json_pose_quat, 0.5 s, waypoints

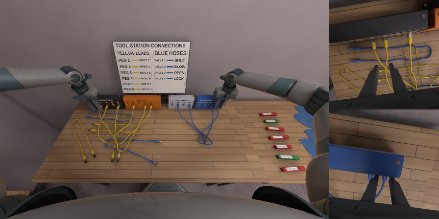R 646 -380 64, -1 0 -100, -1 -100 0, 29. L 585 436 117, 0 0 -100, 0 -100 0, 30. Base. Head 0 52. Camera 132 0 700, 61 0 -79, 0 -100 0
{"right": {"position": [0.646, -0.380, 0.064], "rotation": [0.001, 1.000, -0.003, -0.007], "gripper": 0.029}, "left": {"position": [0.585, 0.436, 0.117], "rotation": [0.001, 1.000, -0.001, 0.000], "gripper": 0.030}, "base": [0.000, 0.000, 0.000], "head": [-0.001, 0.908]}

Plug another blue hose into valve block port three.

{"right": {"position": [0.614, -0.381, 0.093], "rotation": [-0.001, 1.000, -0.001, -0.006]}, "left": {"position": [0.589, 0.449, 0.114], "rotation": [0.002, 0.997, 0.075, -0.001]}, "base": [-0.001, 0.000, 0.000]}
